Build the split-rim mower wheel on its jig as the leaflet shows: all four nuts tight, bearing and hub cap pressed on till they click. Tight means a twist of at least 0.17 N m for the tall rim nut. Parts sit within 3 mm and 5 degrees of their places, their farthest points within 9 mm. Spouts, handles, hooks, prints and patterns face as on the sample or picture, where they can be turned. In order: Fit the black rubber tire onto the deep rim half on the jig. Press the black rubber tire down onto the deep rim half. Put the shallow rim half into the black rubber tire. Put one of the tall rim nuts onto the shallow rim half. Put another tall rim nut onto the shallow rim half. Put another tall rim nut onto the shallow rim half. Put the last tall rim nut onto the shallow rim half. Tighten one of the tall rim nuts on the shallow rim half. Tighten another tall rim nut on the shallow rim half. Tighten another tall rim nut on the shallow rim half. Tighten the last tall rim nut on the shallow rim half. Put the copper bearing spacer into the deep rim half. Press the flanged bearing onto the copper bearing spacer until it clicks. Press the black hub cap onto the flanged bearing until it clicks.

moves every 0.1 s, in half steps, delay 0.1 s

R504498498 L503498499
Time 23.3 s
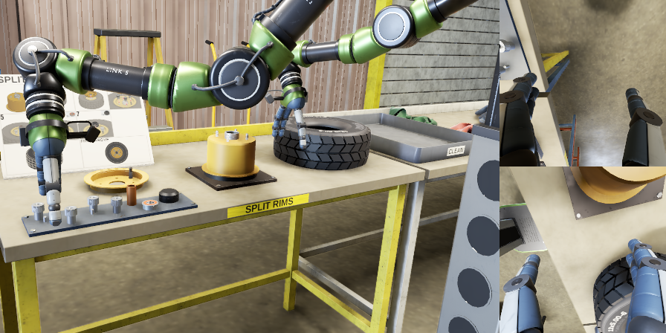C516 R533575589500600500457500590126t500425646i512574647m488574647e593495555 L420575444500600500543500410126t500575645i512426647m488426647e500520460

R496488510502504504500 L518496513501500506500
R484472525505508510500 L541496537500502514500
R479458541505514515500 L567496566502502527500
R480448551506516518500 L588494586503504537500
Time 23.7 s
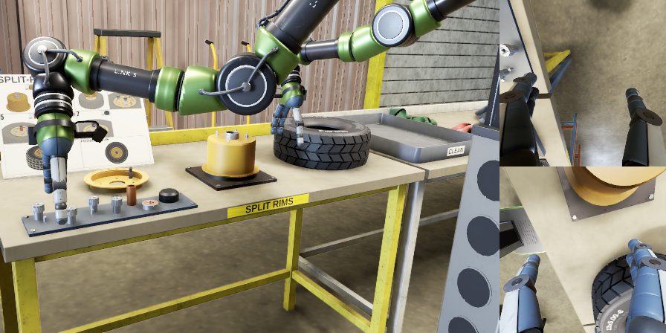C516 R531573592497600502459497591126t500425646i512574647m488574647e593494556 L423575447496600500542502409126t500575645i512426647m488426647e503522460

R487442555503518518500 L601490599506502539500
R492440559501518517500 L608490603511500540500
R500442561500520514500 L606492602517496537500
R506444563500520514500 L605494601521492534500
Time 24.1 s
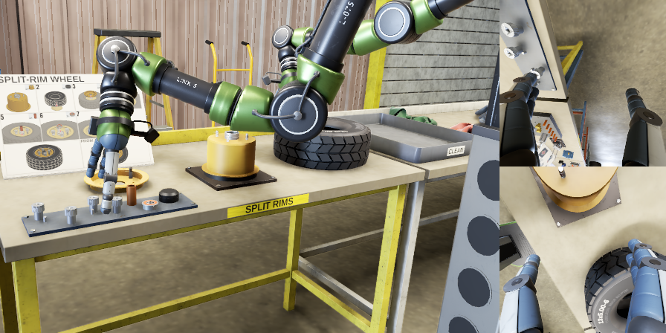C516 R528564601488599503469493595126t500425646i512574647m488574647e594492560 L438574463474596503540514409126t500575645i512426647m488426647e527534464

R516450564499522513500 L603494600526488530500
R523452566499522513500 L604494602532484527500
R531456567498524511500 L601492599537480521500
R537462565498524511500 L597494594540478515500
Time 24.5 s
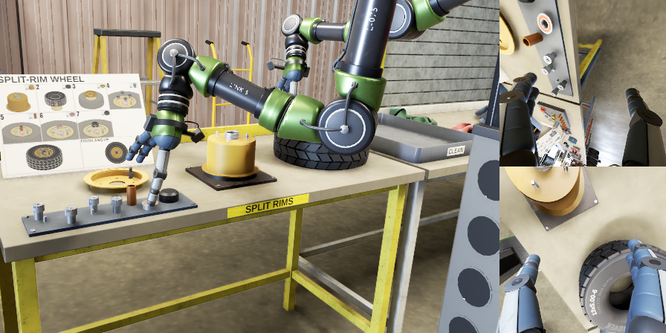C516 R529556612482598505482492598126t500425646i512574647m488574647e597490565 L454573481456589514542534416126t500575645i512426647m488426647e549538462

R542466564498524511500 L590494587542476508500
R548470563498524511500 L581496581541474502500
R552474563498524511500 L574494577543472496500
R556478561496524510500 L572496573541470490500
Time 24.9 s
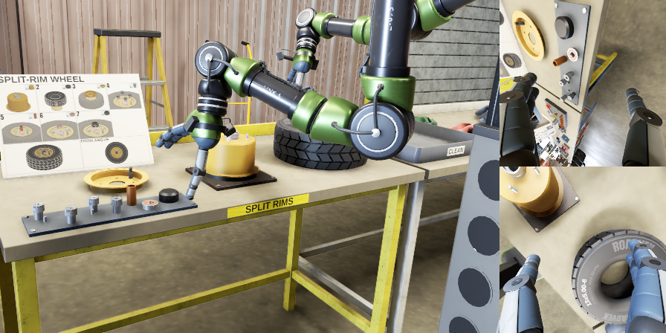C516 R536550623477597506496493600126t500425646i512574647m488574647e603490570 L468572496448582526550553432126t500575645i512426647m488426647e563538457

R560480559497522508500 L569496571540470485500
R562484555496522507500 L566496567538470481500
R566486553496522507500 L565496566536472480500
R568488550496524507500 L565494566534472476500
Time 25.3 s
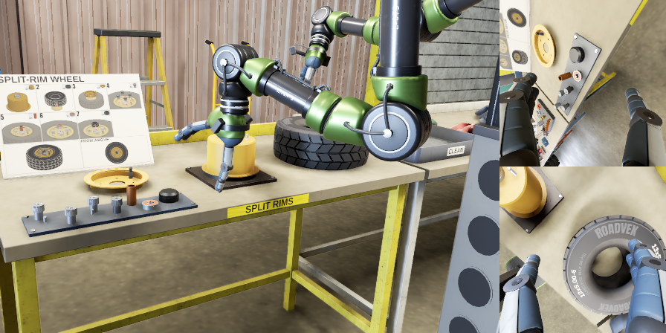C516 R545548633473596507509495599126t500425646i512574647m488574647e609491575 L479572508449579535565562455126t500575645i512426647m488426647e568538453

R572492547497524505500 L566494567531472472500
R573494546497524505500 L565494569527472468500
R575498542497522505500 L568494573522474464500
R573498541497522505500 L570494577519476462500
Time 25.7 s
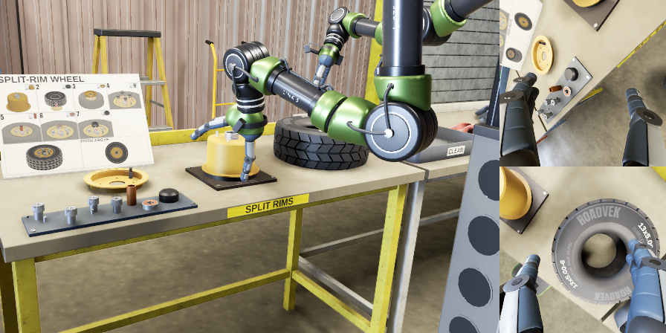C516 R556546642471595509523498597126t500425646i512574647m488574647e617493578 L490571520455579540579557477126t500575645i512426647m488426647e569537451

R575500538496522502500 L577494584514478459500
R578502534496522502500 L585492591509478456500
R580504531496522502500 L590490598503480457500
R581506529496522502500 L595492601496484457500
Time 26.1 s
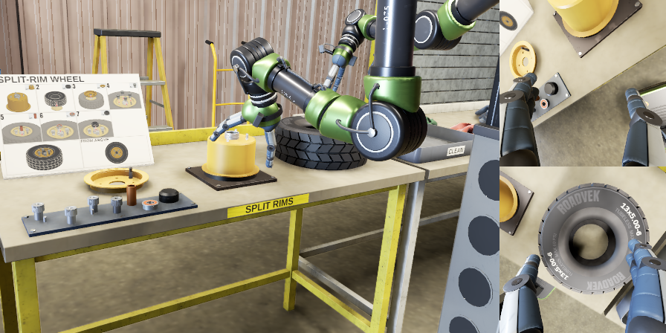C516 R568547649471595510535501594126t500425646i512574647m488574647e624495580 L502570534468585541592538493126t500575645i512426647m488426647e564538453

R580506526496522502500 L597492605490488463500
R581508522496522502500 L599492606483492466500
R582508520496522502500 L598490608479496473500
R581510518494522501500 L598490608476498478500
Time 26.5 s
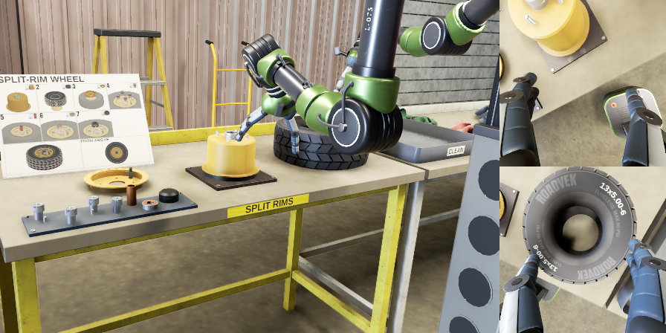C516 R581548654471595512546503589126t500425646i512574647m488574647e632499580 L518569552483593534598518498126t500575645i512426647m488426647e556539461

R583512514494520501500 L598490608475500484500
R582512511496520500500 L599490609472500488500
R585514508496520500500 L600490607478496491500
R583514507497522498500 L601490606487490494500
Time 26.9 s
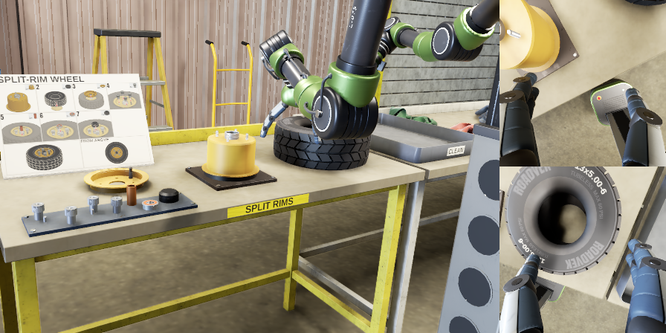C516 R595550657471595512556506582126t500425646i512574647m488574647e639502580 L534568570492598519600509497126t500575645i512426647m488426647e549537478

R583516502497522498500 L601492603498482496500
R583516500497522498500 L599492602504478498500
R580518496495520497500 L599492602507476497500
R579518495495520497500 L598492604507476497500
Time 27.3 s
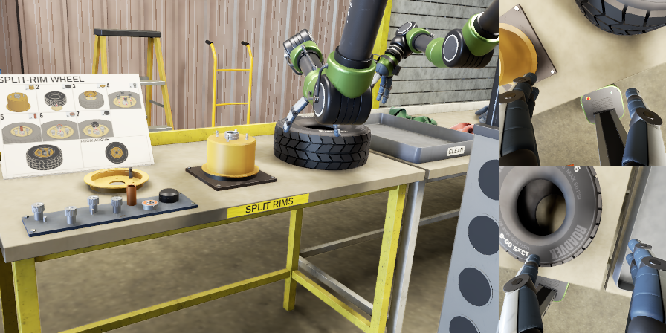C516 R608553658474596514566507575126t500425646i512574647m488574647e646506578 L550567587492599515600507507126t500575645i512426647m488426647e550532493

R579520495495522497500 L598492604507474497500
R580520496498524496500 L595492604509474496500
R579522498500526496500 L596492603509474496500
R579524498501526494500 L596492603509474496500
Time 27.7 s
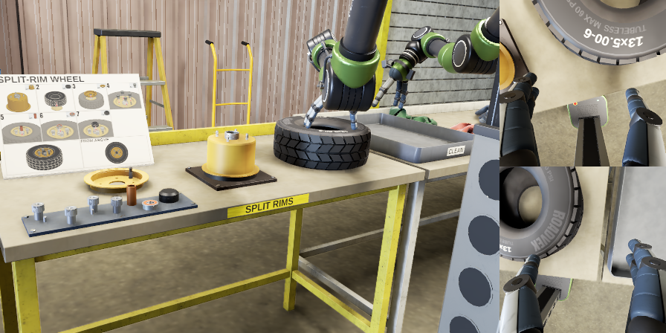C516 R622557658477596514575508565126t500425646i512574647m488574647e652509575 L566566605492598516598505521126t500575645i512426647m488426647e555527505

R578524497501528494500 L598490604509474496500
R578524497500528493500 L595490604509476496500
R577524494501528491500 L588492597508478498500
R575526493502528489500 L576492585507480497500
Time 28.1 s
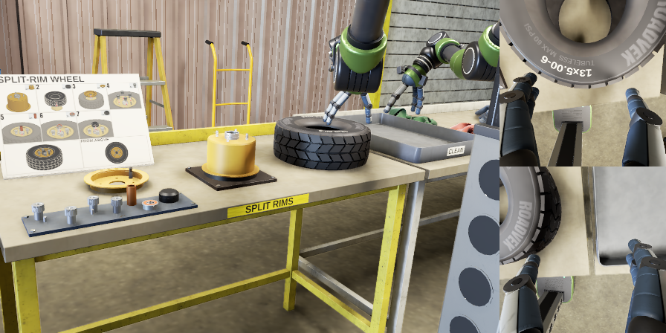C516 R635561658483597518585505553126t500425646i512574647m488574647e657513571 L583565623491598518594502535126t500575645i512426647m488426647e561518518

R559520492504522490500 L555494560507484497500
R536512492 L529494532
hold
hold
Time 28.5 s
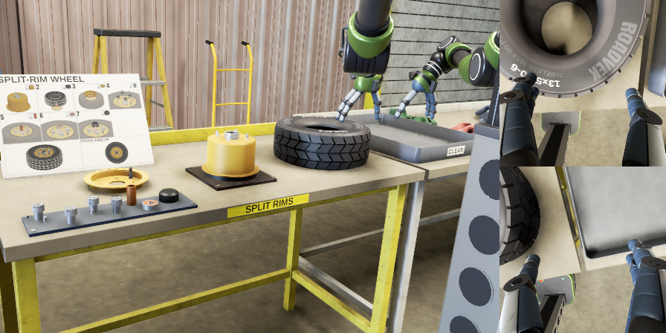C516 R645565658490597521590500543126t500425646i512574647m488574647e660517568 L592564633490598520591500543126t500575645i512426647m488426647e567509528

hold
hold
hold
hold
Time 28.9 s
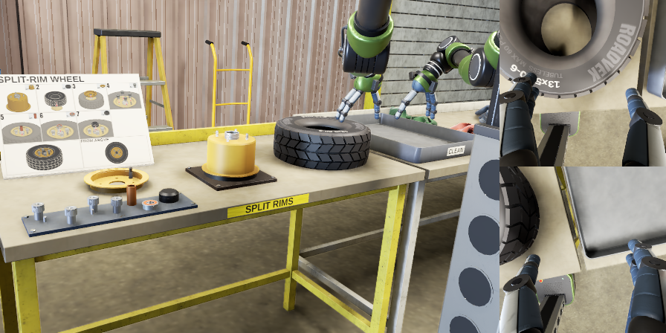C516 R644565658490597521590500543126t500425646i512574647m488574647e660517567 L591564633491597521590500543126t500575645i512426647m488426647e567509528

R499496494 L498498496
R499494494
hold
hold
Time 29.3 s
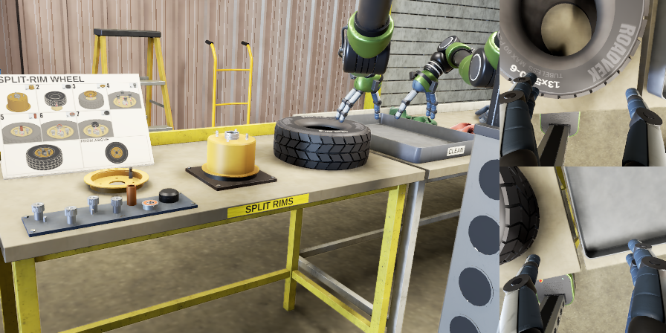C516 R645565658490597521590500543126t500425646i512574647m488574647e660517567 L591564633490597521590500543126t500575645i512426647m488426647e567509528

L499496494
hold
hold
L499498497 B501501501
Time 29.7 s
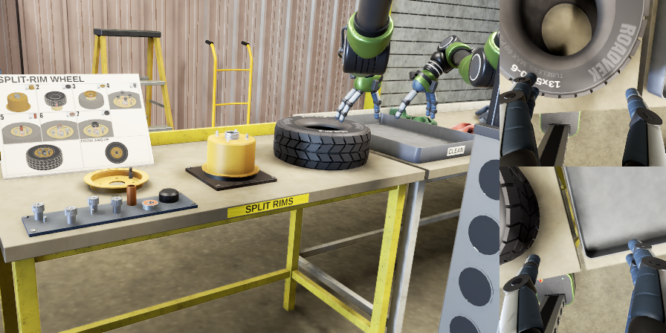C516 R645565658490597521590500543126t500425646i512574647m488574647e660517567 L591564633491597521590500543126t500575645i512426647m488426647e567509528

B508507507
B519516518
R491498499498500499500 L491500499 B531526528
B538532534
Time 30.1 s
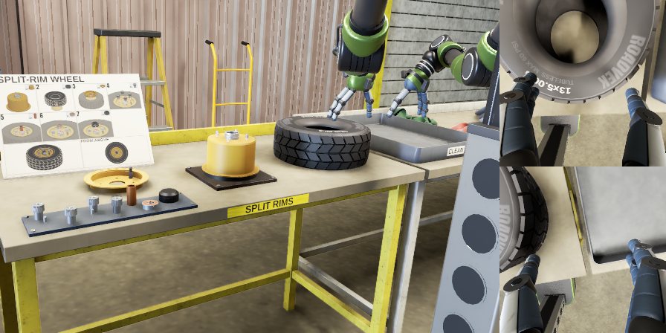C516 R634564661489597521589501546126t500425646i512574647m488574647e654517570 L582563634489597521589500546126t500575645i512426647m488426647e561509529

B539533535
B534529532
B524520523
B510509510
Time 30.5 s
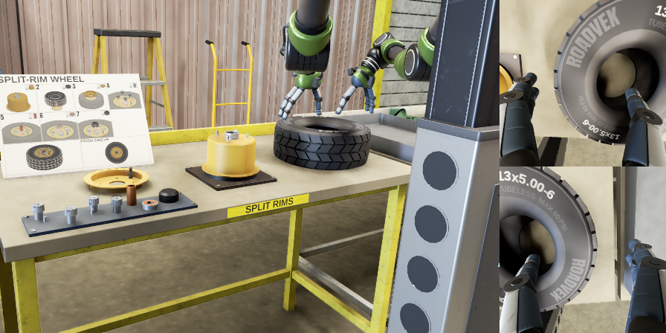C516 R592565671489598518584500554126t500425646i512574647m488574647e624517582 L542565639489598519584499554126t500575645i512426647m488426647e537509531

hold
hold
L506498499499500502500
hold
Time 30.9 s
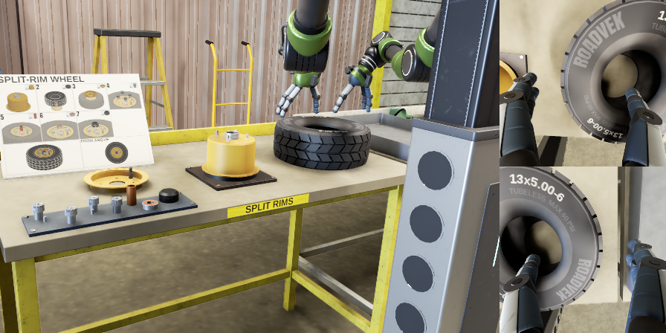C516 R593564669487597519584501555126t500425646i512574647m488574647e620517582 L544563637487597520584500555126t500575645i512426647m488426647e533510530

hold
hold
hold
hold
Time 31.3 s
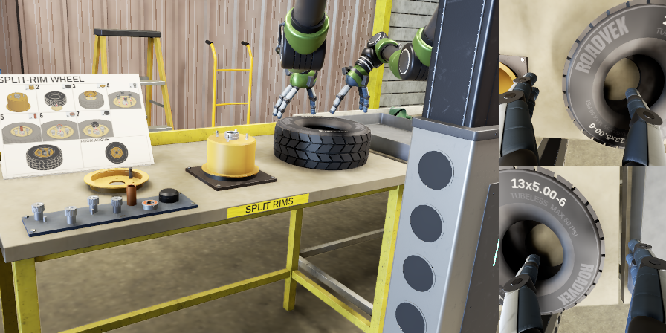C516 R590565671488598518584500555126t500425646i512574647m488574647e619517583 L541565639488598518584500555126t500575645i512426647m488426647e532509531

hold
hold
hold
hold
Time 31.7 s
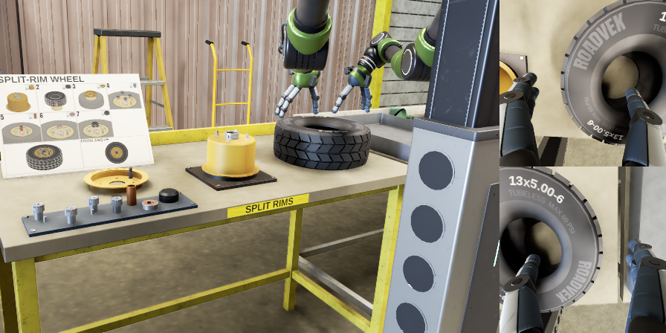C516 R592564670487597519584500555126t500425646i512574647m488574647e620517583 L543564638487597519584500555126t500575645i512426647m488426647e533509531

R493524500t500503500i500497500m500497500 L494526499t500497500i500504500m500504500
R491550499t500505500i500495500m500495500 L495552497t500495500i500505500m500505500
R495570497 L498570496t500495500i500505500m500505500
R498570496t500504500i500496500m500496500 L500572496t500495500i500504500m500504500
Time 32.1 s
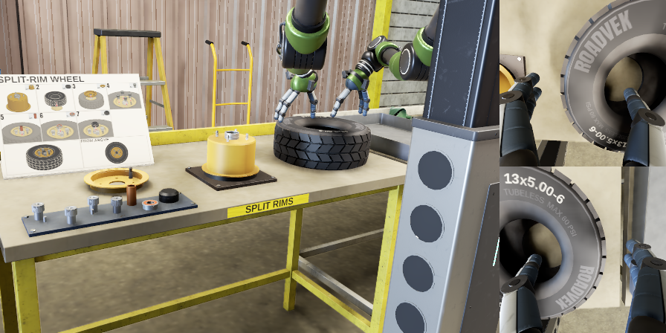C516 R590569671488597518584500555123t500429646i512570647m488570647e619517583 L541569639488597519584500555124t500571646i512430647m488430647e533508531

R499558497t500504500i500496500m500496500 L500560496t500495500i500505500m500505500
R499544497t500504500i500496500m500496500 L499544494t500495500
R499528497t500504500i500496500m500496500 L498526496t500496500i500504500m500504500
R499516497t500504500i500496500m500496500 L498516496t500496500i500504500m500504500
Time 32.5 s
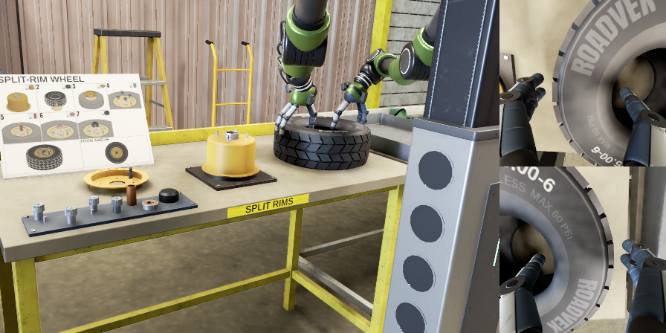C516 R590579671487597518584500555113t500434646i512565647m488565647e619516584 L542579639488597519584500555112t500565646i512436647m488436647e533507533

Rt500504500i500496500m500496500 Lt500496500i500504500m500504500
Rt500504500i500496500m500496500 Lt500496500i500504500m500504500
Rt500504500i500496500m500496500 Lt500496500i500504500m500504500
Rt500504500i500496500m500496500 Lt500496500i500504500m500504500
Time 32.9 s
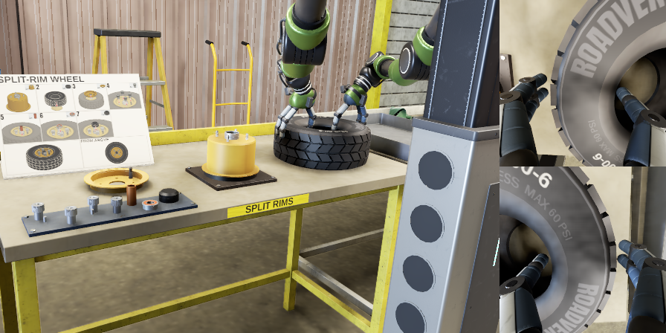C516 R590581671488597519584500555104t500439646i512560647m488560647e619516584 L541581639488597519584500555103t500560646i512440647m488440647e532506534

Rt500504500i500496500m500496500 Lt500496500i500504500m500504500
Rt500504500i500496500m500496500 Lt500496500i500504500m500504500
Rt500504500i500496500m500496500 Lt500496500i500504500m500504500
Rt500504500i500496500m500496500 Lt500496500i500504500m500504500
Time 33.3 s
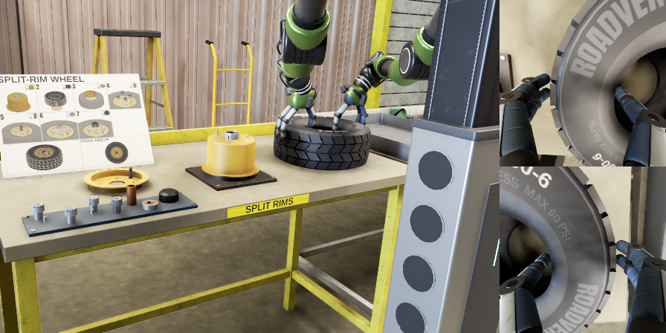C516 R590581671488597519584500555095t500444646i512555647m488555647e619516584 L542581639488597519584500555094t500556646i512445647m488445647e533506534

Rt500504500i500496500m500501500 Lt500496500i500504500m500504500
Rt500504500i500501500 Lt500501500i500505500m500500499
Rt500504500 Lt500492500i500506500m500506500
Rt500504500i500496500m500496500 Lt500482500i500513501m500513501
Rt500512500i500488500m500488500 Lt500474498i500518500m500519500
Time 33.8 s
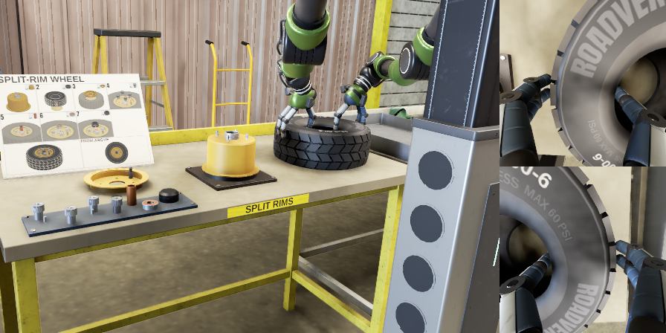C516 R590581671487597519584500555090t500448646i512555647m488556647e619516584 L541581639488597519584500555089t500554646i512448647m488447646e532506534

Rt500522499i500480500m500481500 Li500518500
Rt500524498i500480500m500481500 Lt500474497i500521499m500521499
R499496494t500526497i500479499m500480499 Lt500475498
L500494493
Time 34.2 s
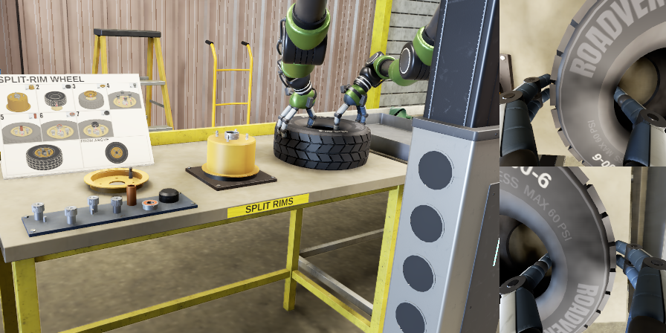C516 R591581671487597519584500555086t500449646i512552647m488553647e619516584 L542581639487597519584500555086t500551645i512448647m488448647e533506534

hold
Rm500479500
hold
hold
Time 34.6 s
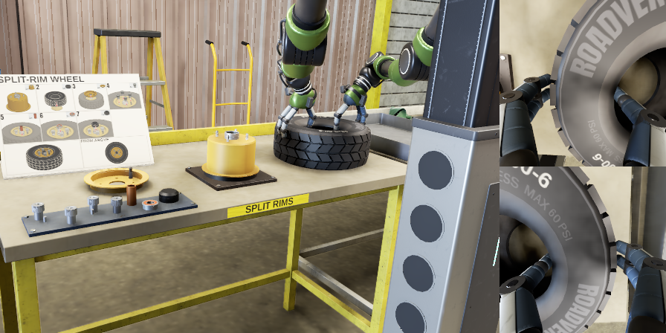C516 R590581671488597519584500555086t500450645i512553647m488553646e619516584 L542581639487597519584500555086t500551645i512448647m488448647e533506533

R501480494 L499480494
R500460496 L498460496
R496428502501504498500 L493428507501502498500
R492402505500506500500 L485400517501506498500
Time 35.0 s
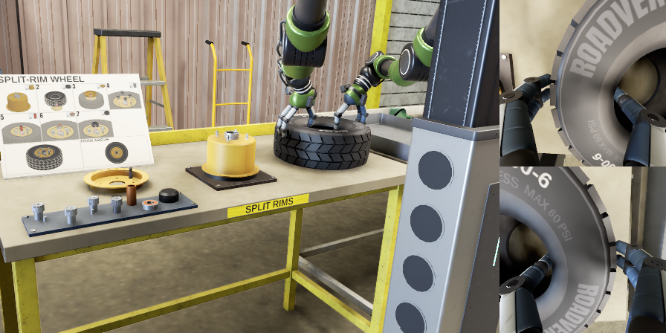C516 R590580671488597518584500555086t500450645i512553647m488553647e619517583 L542579638488598518584500555086t500551645i512448647m488448647e533507533

R486382503500508500500 L477380521501508498500
R481376500500510500500 L469374519502510501500
R471380489500512500500 L460378511502512501500
R460388477500512500500 L450386497500512500500
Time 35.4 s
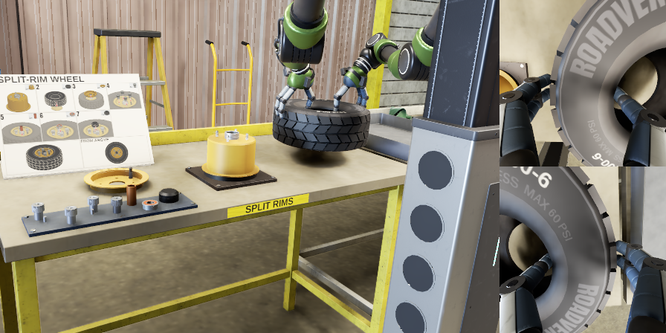C516 R589563672489598519586500551086t500450645i512553647m488553647e618516584 L539563642489597519586500551086t500551645i512448647m488448647e531505535

R445400463500506500500 L438400475501506498500
R430414454500498500500 L431416452501498498500
R420436443500492500500 L426436430501492498500
R414454434502490501500 L422452418500490500500
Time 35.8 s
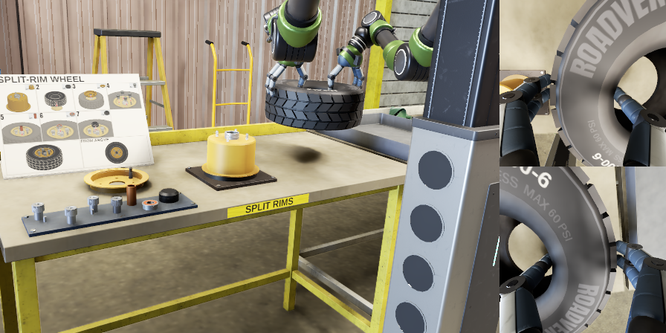C516 R581547668490598520588500548086t500450645i512553646m488554647e615517582 L530547640489597520588500548086t500551645i512448647m488448647e526505534

R411472428500490500500 L422472409500490500500
R411484423500490500500 L422482406500490500500
R412492422500490500500 L421492404500490500500
R412494422500490500500 L421494404500490500500
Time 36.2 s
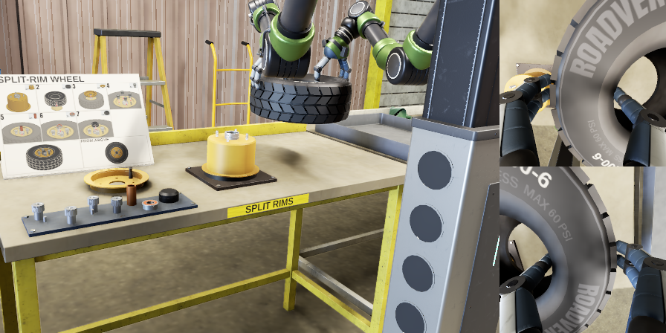C516 R567542657489597519585500552086t500450645i512553646m488554647e609520578 L517541626488597519585500552086t500551645i512448647m488448647e522514525

R412494422500490500500 L421496404501490498500
R412494422500490500500 L421496404501490498500
R412496419500490500500 L424496403499490497500
R412496419500490500500 L424496403498490499500
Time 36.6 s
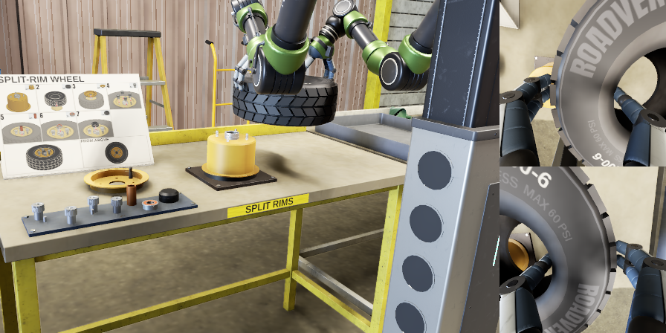C516 R552541645488597518582500557086t500450645i512553646m488553647e604523571 L504541611487597519582500557086t500551645i512448647m488448647e518522514

R412496419500490500500 L423494405500490500500
R412494422500490500500 L423494405500490500500
R412494422500490500500 L423494405500490500500
R412494422500490500500 L424496406500490500500
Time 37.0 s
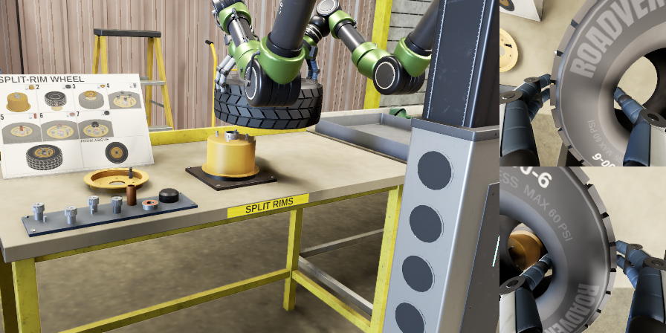C516 R538541632487598518579500561086t500450645i512553646m488553647e599525565 L492541596486597518579500561086t500551645i512448647m488448647e515527504

R412496422502490501500 L424496406500490500500
R413496420502490501500 L424496406500490500500
R413496420500490500500 L424494406500490500500
R417496425500492500500 L429494411500492500500
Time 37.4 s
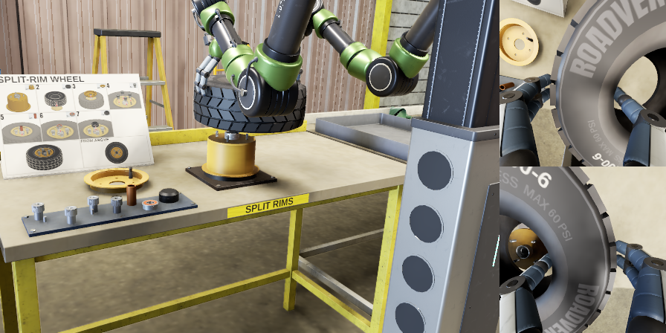C516 R523541619486597517575499566086t500450645i512553646m488553647e593525560 L479541581485597517575500566086t500551645i512448647m488448647e512531495

R442494445 L449494435500494500500
R470496469
hold
hold
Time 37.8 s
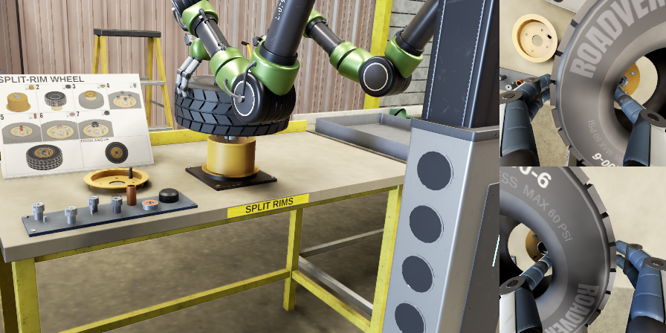C516 R512541609485597517573499568086t500450645i512553646m488553647e589525557 L469541569485597517573500568086t500551645i512448647m488448647e511532489

hold
hold
hold
R502494497500500500500 L502494497501500498500
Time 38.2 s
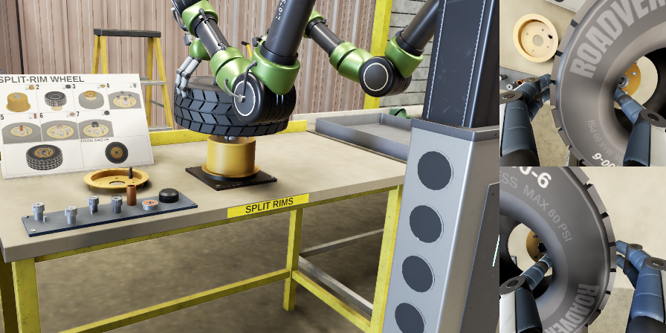C516 R512542609485597516573500568086t500450645i512553646m488553647e589525557 L469542569484597516573500568086t500551645i512448647m488448647e511532489

L504494498
R504494498
hold
L506494499
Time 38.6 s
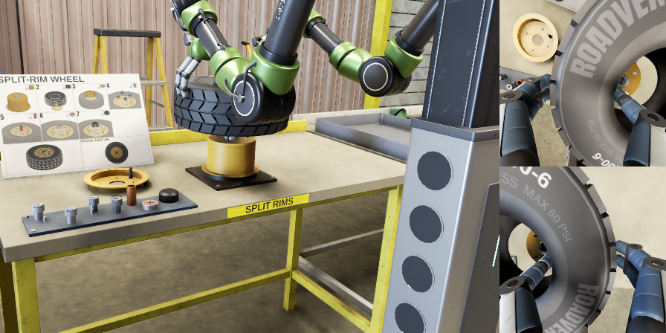C516 R511542609485598516573500568086t500450645i512553646m488553647e589525557 L469542569485597516573500569086t500551645i512448647m488448647e511532489

hold
hold
hold
R504514498 L504514498
R504532498 L506534499
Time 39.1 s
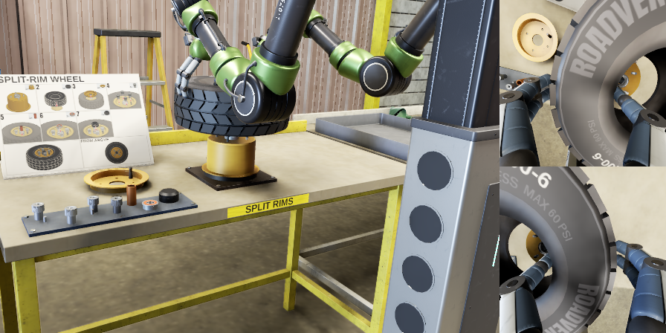C516 R512542609485598516573500568086t500450645i512553646m488553647e589525557 L469542569485597516573500569086t500551645i512448647m488448647e511532489

R507550497 L507550497
R505554496 L507552497
R504550498 L506550499
R504548498 L504546498
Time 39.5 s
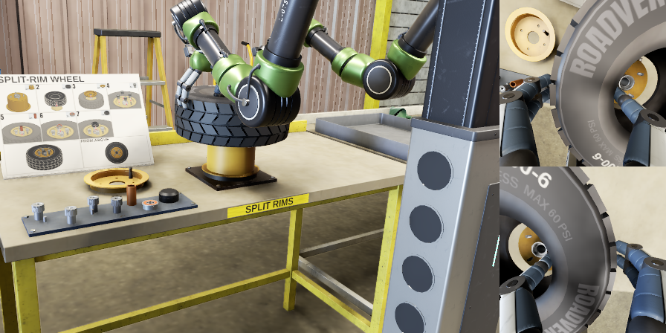C516 R512550609485598516573500568086t500450645i512553646m488553647e591526555 L470550569485598516573500569086t500551645i512448647m488448647e513534486

R502546497 L504544498
R502546497 L504544498
R502552497 L504552498
R504562498 L504562498
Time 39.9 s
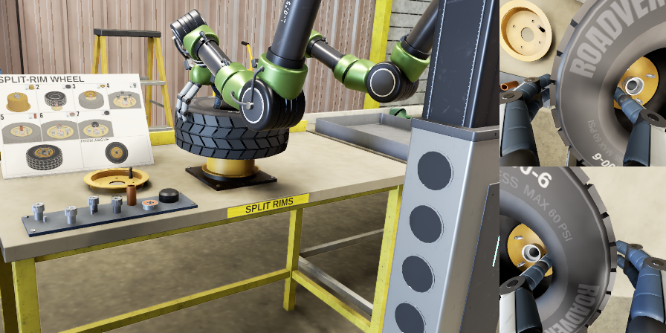C516 R512558609485597517573500568086t500450645i512553646m488554647e593528554 L470558569485597517573500569086t500551645i512448647m488448646e515535484

R504574498 L504574498
R502574497 L504574498
R501562498 L503562499
R501546498 L504546498
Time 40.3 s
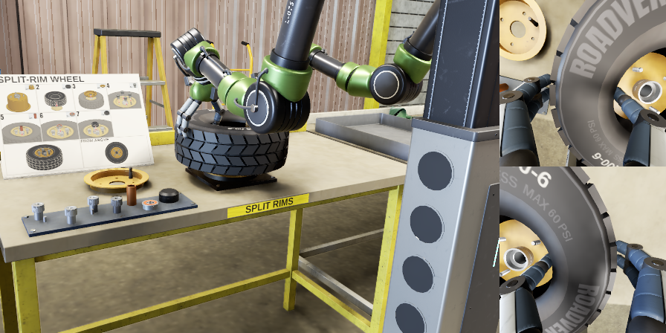C516 R512569609485597517573500568086t500450645i512553646m488554647e594529552 L470569569485597516573500568086t500551645i512448647m488448646e517535481

R502526497 L504526498
hold
hold
hold
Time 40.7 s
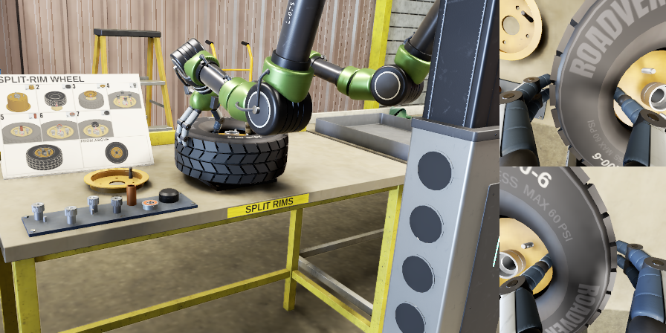C516 R512574609485597517573500568086t500450645i512553646m488554647e595529552 L470574569485597517573500569086t500551645i512448647m488448646e518536480

Rt500512500i500489501m500489501 L503500499t500487500i500511500m500511500
R503496499t500499500i500500501m500500501 L503496499t500501500i500500501m500501500
R503494499t500498500i500501500m500501500 L503492499t500502500i500499500m500499500
R503490499t500497500i500502500m500502500 L501488498t500503500i500498500m500498500
R508474503t500497500i500503500m500503500 L497474493t500503500i500497500m500497500
R514458508t500492500i500505500m500505500 L490458486t500506500i500495500m500495500
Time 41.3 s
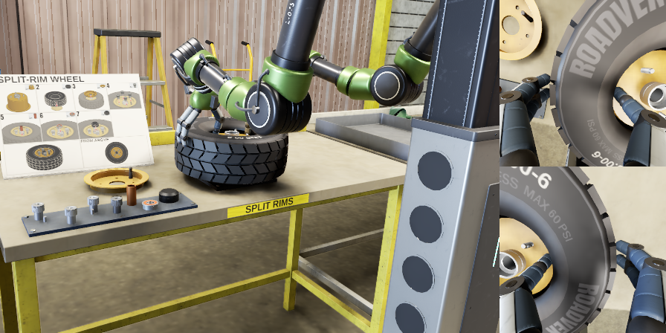C516 R512573609485598516573500568091t500447645i512555647m488556647e595529552 L470573569485597517573499568092t500554645i512445647m488445646e518536480

R527448521t500494500i500503500m500503500 L476448474i500497500m500497500
R538450533i500501500m500500499 L464450463t500503500i500499500m500499500
R543470536i500499500m500498500 L461470461
R539492532 L465494466
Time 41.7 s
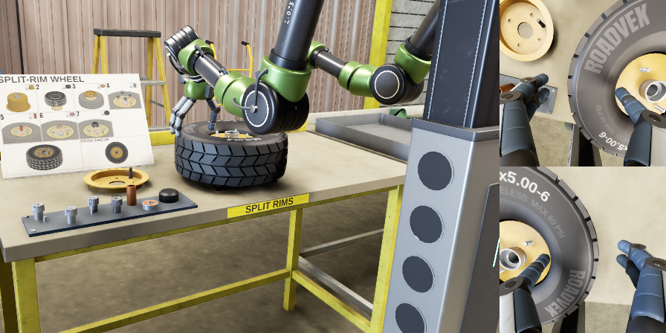C516 R516566613485597516573500568100t500441645i512559647m488559647e595529553 L466566565485597517573499568100t500559645i512442647m488442646e516536480

R525516520m500499500 L479516477
R513528510 L490530486
R506532501 L499532494
R503528499 L501530498
